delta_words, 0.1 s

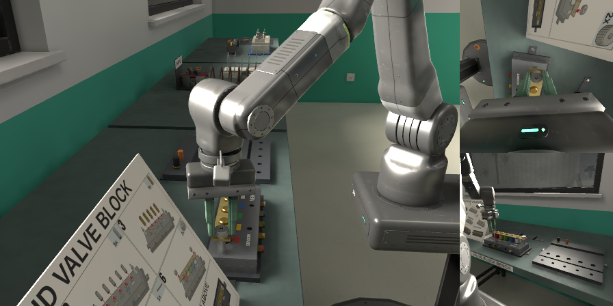R -19 398 593, 0 100 0, -99 0 -14, 24. Base. Camera 1316, 0 40 92, 100 1 0

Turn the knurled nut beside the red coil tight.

R away 1 cw 26 close 24 B500500500
